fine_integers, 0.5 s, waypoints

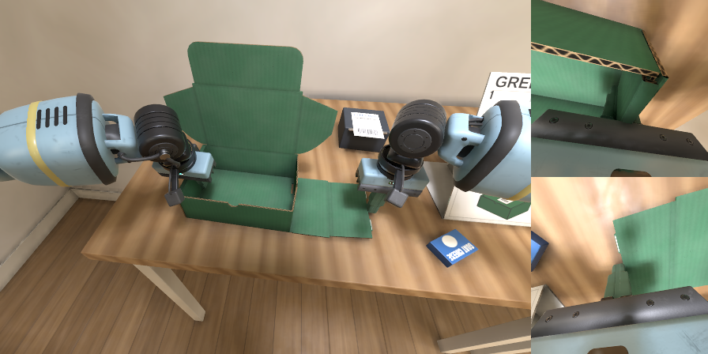R 492 -236 884, 0 -2 -100, 15 99 -2, 0. L 561 166 880, 32 -4 -95, 15 99 1, 9. Base. Head 1 47. Camera 196 0 1301, 68 1 -74, 1 -100 0
49186,-23626,88366,2440,31302,-246,0,56118,16585,88003,2120,28062,-250,886,0,0,0,98,8283

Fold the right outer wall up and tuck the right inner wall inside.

49625,-21532,91895,2314,30982,1142,0,56174,16447,87620,2174,27864,-322,9,-2,-4,-1,122,8293
